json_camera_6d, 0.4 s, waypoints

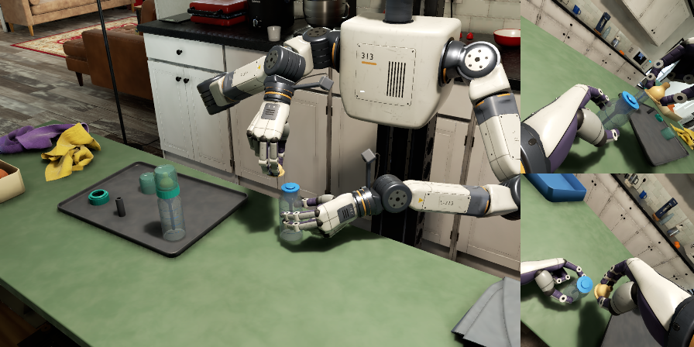R 34 -17 1118, 5 88 47, -40 45 -80, 22, tips 15 28 125, 24 65 125, 7 65 126, -10 43 56, -22 41 51. L 74 85 1146, -84 5 54, 47 -43 77, 47, tips 15 -16 124, 23 -78 125, 6 -78 125, -10 -43 56, -22 -41 51. Base. Camera 686, -5 -88 -47
{"right": {"position": [0.034, -0.017, 1.118], "rotation": [0.913, 0.153, -0.377, -0.404, 0.447, -0.798], "gripper": 0.022, "thumb": [0.015, 0.028, 0.125], "index": [0.024, 0.065, 0.125], "middle": [0.007, 0.065, 0.126], "ring": [-0.010, 0.043, 0.056], "little": [-0.022, 0.041, 0.051]}, "left": {"position": [0.074, 0.085, 1.146], "rotation": [-0.272, -0.900, -0.341, 0.474, -0.434, 0.766], "gripper": 0.047, "thumb": [0.015, -0.016, 0.124], "index": [0.023, -0.078, 0.125], "middle": [0.006, -0.078, 0.125], "ring": [-0.010, -0.043, 0.056], "little": [-0.022, -0.041, 0.051]}, "base": [0.000, 0.000, 0.000]}

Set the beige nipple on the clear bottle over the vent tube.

{"right": {"position": [0.065, 0.003, 1.105], "rotation": [0.936, 0.121, -0.332, -0.350, 0.450, -0.822], "gripper": 0.008, "thumb": [0.017, 0.040, 0.122], "index": [0.023, 0.061, 0.124], "middle": [0.006, 0.058, 0.123], "ring": [-0.010, 0.043, 0.056], "little": [-0.022, 0.041, 0.051]}, "left": {"position": [0.074, 0.085, 1.146], "rotation": [-0.274, -0.899, -0.342, 0.474, -0.435, 0.766], "gripper": 0.032, "thumb": [0.017, -0.049, 0.115], "index": [0.022, -0.061, 0.122], "middle": [0.006, -0.061, 0.120], "ring": [-0.011, -0.043, 0.056], "little": [-0.022, -0.041, 0.051]}, "base": [0.000, 0.000, 0.000]}
